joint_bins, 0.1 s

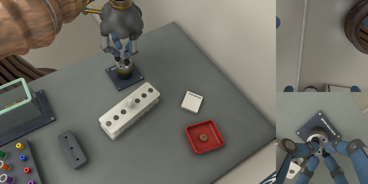R joints 39 106 -99 112 102 -76 31, 621 -111 133, -1 0 -100, 78 63 0, 22, tips 0 -21 179, 21 0 178, 0 21 178, -21 0 179. L joints -103 -66 103 136 82 -115 144, 467 357 109, 0 -1 -100, 0 -100 1, 195, tips 0 110 179, 110 0 179, 0 -110 179, -110 0 179. Torso joints 263. Base. Camera 688 -595 688, -1 50 -86, 100 6 2

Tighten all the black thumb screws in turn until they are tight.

129 126 130 129 126 125 91 29 128 128 128 128 128 128 128 128 128 128 128 128 128 128 128 128 128 128 128 255 128 128 128 128 128 128 128 128 128 128 128 128 128 128 128 128
